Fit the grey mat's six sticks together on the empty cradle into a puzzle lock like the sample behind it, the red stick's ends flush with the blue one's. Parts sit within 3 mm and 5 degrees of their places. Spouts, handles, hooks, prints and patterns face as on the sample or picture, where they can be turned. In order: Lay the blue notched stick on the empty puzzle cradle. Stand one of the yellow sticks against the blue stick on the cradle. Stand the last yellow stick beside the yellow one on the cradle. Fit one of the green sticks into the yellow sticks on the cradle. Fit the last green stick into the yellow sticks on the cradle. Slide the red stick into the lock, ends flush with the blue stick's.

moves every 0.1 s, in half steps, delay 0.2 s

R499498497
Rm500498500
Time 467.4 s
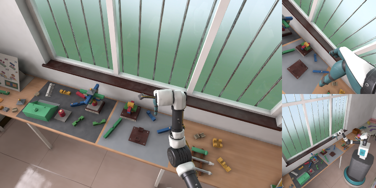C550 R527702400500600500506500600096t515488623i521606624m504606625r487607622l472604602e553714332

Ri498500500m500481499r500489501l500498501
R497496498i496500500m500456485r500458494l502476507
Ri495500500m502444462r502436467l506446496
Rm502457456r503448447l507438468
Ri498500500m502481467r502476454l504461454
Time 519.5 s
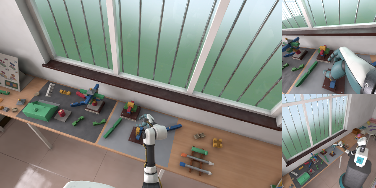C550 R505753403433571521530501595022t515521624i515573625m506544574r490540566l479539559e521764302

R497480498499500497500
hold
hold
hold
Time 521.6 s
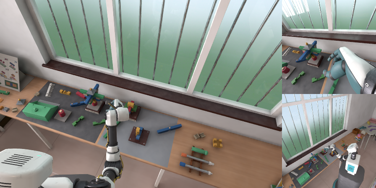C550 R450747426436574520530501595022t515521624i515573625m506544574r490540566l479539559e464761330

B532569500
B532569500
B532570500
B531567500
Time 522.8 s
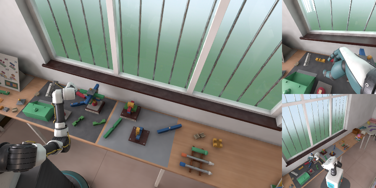C550 R370747460436574519530501595022t515521624i515573625m506544574r490540566l479539559e383761365

B516534500
B513528500
B511523500
B508517500
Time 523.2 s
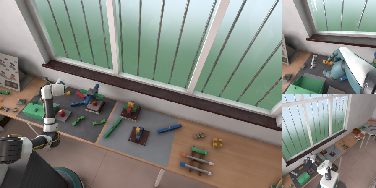C550 R350747468436574520530501595022t515521624i515573625m506544574r490540566l479539559e365761372

B505511500
hold
hold
hold
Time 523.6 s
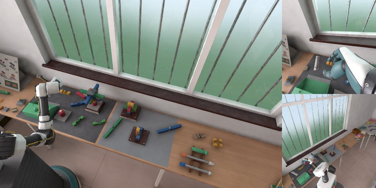C550 R342747472436574520530501595022t515521624i515573625m506544574r490540566l479539559e358761376

hold
hold
hold
hold
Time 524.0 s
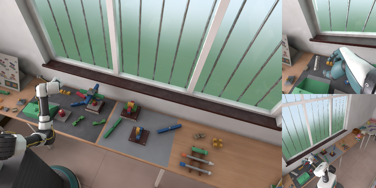C550 R343747471436574520530501595022t515521624i515573625m506544574r490540566l479539559e357761376

hold
hold
R501510507498500495500
R505528519497500489500
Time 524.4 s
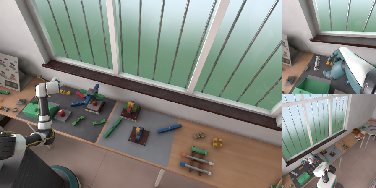C550 R342747472436574520530501595022t515521624i515573625m506544574r490540566l479539559e357761376

R509552537495498484500
R515570547494498478500
R516584557494498474500
R520588559493498471500
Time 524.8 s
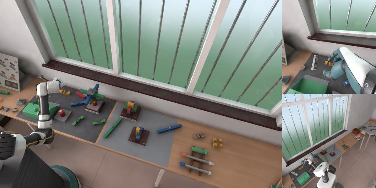C550 R344752475440578518529501596022t515521624i515573625m506544574r490540566l479539559e356760377

R521592562492498468500
R521590562492498468500
R518588558493498471500
R516580554494498474500
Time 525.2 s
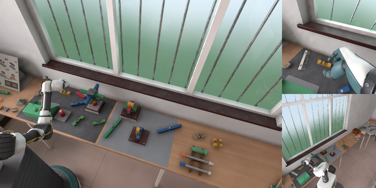C550 R348770487455589512528501596022t515521624i515573625m506544574r490540566l479539559e353756383

R513562542496500477500
R508540527498500483500
R505518512
R501504503
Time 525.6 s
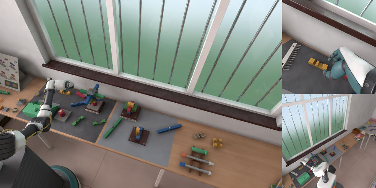C550 R353787498471596507526501597022t515521624i515573625m506544574r490540566l479539559e350748391

hold
hold
R497512498
R497530498
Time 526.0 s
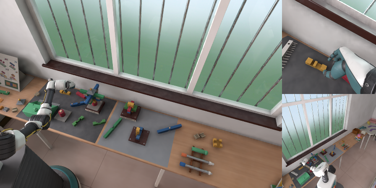C550 R354790500475597507526500597022t515521624i515573625m506544574r490540566l479539559e349746393

R495546497
R497548498
R497540496
R499526497
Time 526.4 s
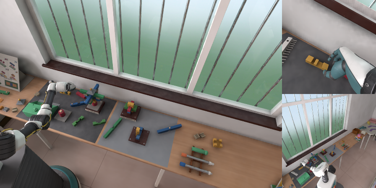C550 R353797500475597507526500597022t515521624i515573625m506544574r490540566l479539559e349746393

R499512497
hold
hold
hold
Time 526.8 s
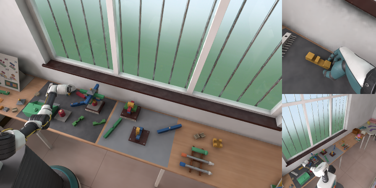C550 R353802499475597507526500597022t515521624i515573625m506544574r490540566l479539559e349746393

Rt500505500i500495500
hold
Rt500505500i500495500
Rt500504500i500495500
Rt500504500i500495500
Ri500495500
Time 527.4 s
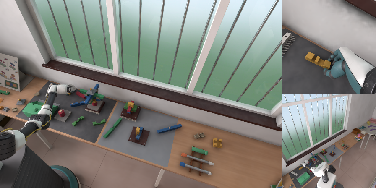C550 R353802500475597507526500597015t515526624i515568625m506544574r490540566l479539559e349746393

Rt500504500i500495500
Rt500502499i500497499
Rt500507498i501493498m500500498r500500498l500500499
Rt501512496i502489496m500500497r500500497l500500497
Ri502488496l501500497
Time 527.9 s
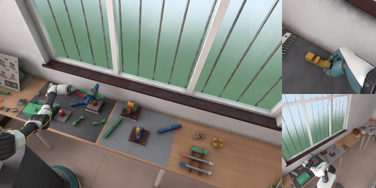C550 R353802500475597507526500597011t515528625i515564626m506544574r490540566l479539559e349746393

Rt501513497m500500497r500500497
Rm500500497r500500497l501501497
Rm500500497
Rm500500497r500500497
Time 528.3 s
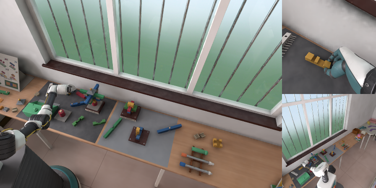C550 R353802499475597507526500597009t515529624i516563625m506544571r490540562l479539556e349746393

R498494499m500500497r500501497l500500498
R499478497
R504460497500502500500m500500497r500501497l500500498
R522438494499508502500
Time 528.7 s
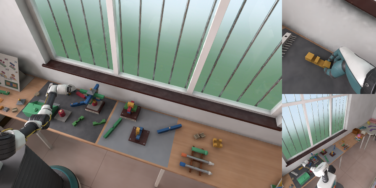C550 R353802500475597507526500597009t515530624i516563625m506544568r490540560l479540554e349746393

R542422491497512501500
R555408487502504497500m500501498r500501499l500501499
R558400486509494489500
R553392483513486484500
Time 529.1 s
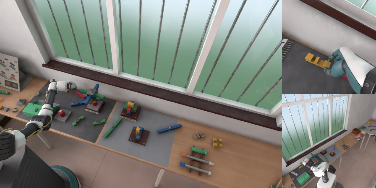C550 R357792499475596507530501595009t515530624i516563625m506544565r490541557l479540552e351747392

R545388481516482484500m500500499r499501499l500501500
R530386483522482485500
R520388488528484486500
R530390496528490483500
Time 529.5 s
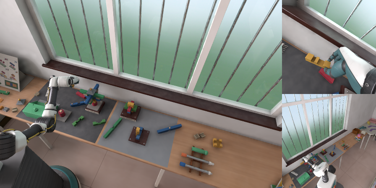C550 R369769496483597515522489597009t515530624i516563625m506545563r490542556l478541551e358749390

R549394502526498478500
R563398503523504474500
R564398499522506473500
R564400492518508471500
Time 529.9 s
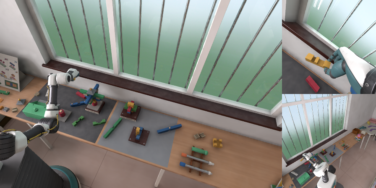C550 R375751496493595530514471595009t515530624i516563625m506545563r490543556l478542551e363749389

R567410487517508469500
R577442476510512466500
R587480466502516464500
R595508457493518464500
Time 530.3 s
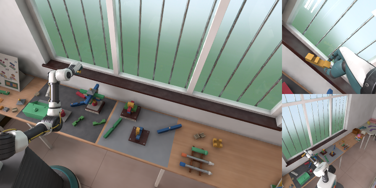C550 R390732496512590542511456589009t515530624i516563625m506545563r490543556l478542551e369746391

R594516454490518465500
R592518450488518464500
R584516451489516462500
R580510451489516462500
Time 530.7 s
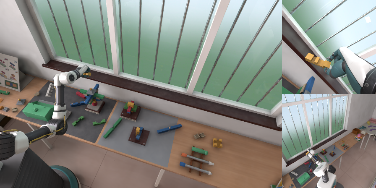C550 R411732488541584536510456589009t515530624i516563625m506545563r490543556l478542551e377748386

R579506452489514462500
R577502451487512461500
R575500452485510462500
R569502454485510462500
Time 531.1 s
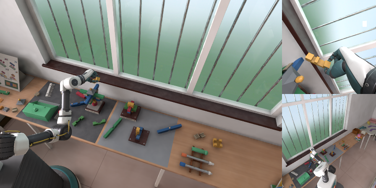C550 R429734478564572525509461592009t515530624i516563625m506545563r490543556l478542551e384751379

R566508455484510463500
R561514456481510464500
R560514458478510465500
R555514459478508465500
